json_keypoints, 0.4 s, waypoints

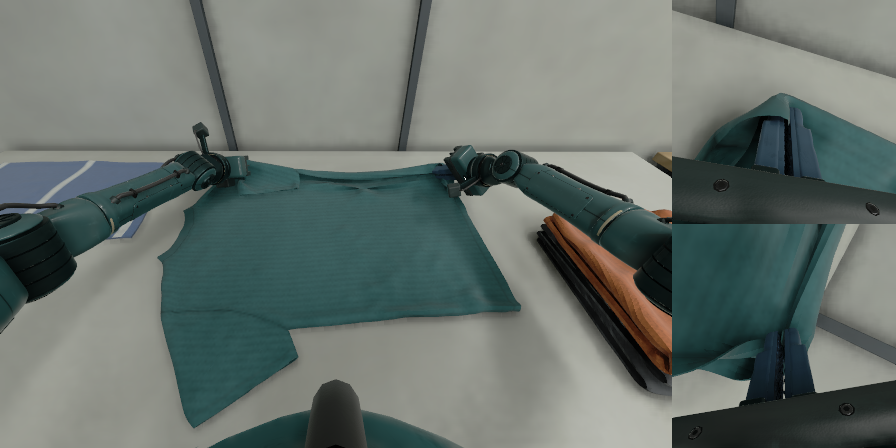R 758 -264 869, 78 36 -52, 21 63 75, 4. L 792 250 870, 88 -12 -46, -8 -99 12, 3. Base. Head 0 42. Camera 113 0 1271, 74 0 -67, 0 -100 0
{"right": {"points": [664.6, -307.3, 931.0, 755.4, -271.8, 860.1, 760.4, -256.7, 878.0]}, "left": {"points": [686.2, 265.0, 925.0, 791.0, 238.7, 871.6, 792.8, 261.4, 869.0]}, "base": [0.0, 0.0, 0.000], "head": [0.000, 0.731]}

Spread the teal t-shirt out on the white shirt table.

{"right": {"points": [674.4, -311.1, 922.4, 764.1, -279.2, 847.4, 771.1, -257.6, 872.6]}, "left": {"points": [692.4, 264.1, 914.6, 796.5, 235.3, 860.5, 798.8, 263.9, 857.4]}, "base": [0.2, 0.0, 0.000], "head": [0.000, 0.729]}
